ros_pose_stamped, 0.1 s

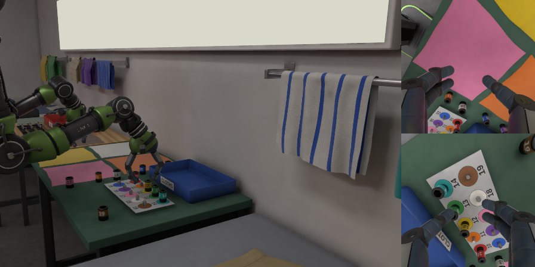R 510 -171 90, 1 1 -100, -94 35 0, 44, tips 0 -31 146, 12 30 147, -12 30 146. L 416 268 134, 0 0 -100, 85 53 0, 45, tips 0 32 145, 12 -30 147, -12 -30 147. Base. Camera 41 -1241 487, 53 82 -21, 84 -54 0
right_pose: {position: {x: 0.5096, y: -0.1713, z: 0.0904}, orientation: {x: -0.570, y: 0.821, z: 0.001, w: 0.004}}
right_gripper: {position: 0.0441}
right_thumb: {thumb_x: 0.0000, thumb_y: -0.0312, thumb_z: 0.1459}
right_index: {index_x: 0.0115, index_y: 0.0301, index_z: 0.1468}
right_middle: {middle_x: -0.0115, middle_y: 0.0298, middle_z: 0.1465}
left_pose: {position: {x: 0.4160, y: 0.2684, z: 0.1337}, orientation: {x: 0.484, y: 0.875, z: -0.001, w: 0.000}}
left_gripper: {position: 0.0450}
left_thumb: {thumb_x: 0.0000, thumb_y: 0.0317, thumb_z: 0.1453}
left_index: {index_x: 0.0115, index_y: -0.0304, index_z: 0.1467}
left_middle: {middle_x: -0.0115, middle_y: -0.0304, middle_z: 0.1467}
base: {forward: 0.0000, left: 0.0000, turn_left: 0.000}

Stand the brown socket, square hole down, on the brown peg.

right_pose: {position: {x: 0.4609, y: -0.1863, z: 0.0906}, orientation: {x: -0.567, y: 0.823, z: 0.001, w: 0.001}}
right_gripper: {position: 0.0439}
right_thumb: {thumb_x: 0.0000, thumb_y: -0.0313, thumb_z: 0.1459}
right_index: {index_x: 0.0115, index_y: 0.0302, index_z: 0.1468}
right_middle: {middle_x: -0.0115, middle_y: 0.0291, middle_z: 0.1464}
left_pose: {position: {x: 0.4157, y: 0.2683, z: 0.1339}, orientation: {x: 0.484, y: 0.875, z: -0.001, w: 0.001}}
left_gripper: {position: 0.0453}
left_thumb: {thumb_x: 0.0000, thumb_y: 0.0320, thumb_z: 0.1454}
left_index: {index_x: 0.0115, index_y: -0.0307, index_z: 0.1468}
left_middle: {middle_x: -0.0115, middle_y: -0.0307, middle_z: 0.1468}
base: {forward: 0.0001, left: 0.0000, turn_left: 0.000}
